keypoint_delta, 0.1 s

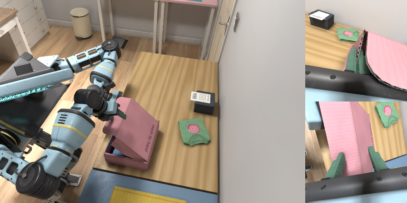R -125 781 665, 44 84 31, 90 -39 -20, 54. L -66 862 804, 95 27 -15, -14 -5 -99, 2. Base. Camera 1813, 3 71 70, 100 -4 0

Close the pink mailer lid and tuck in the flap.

R500502501497503499505498498 L500499499500501497501502506 B500500500
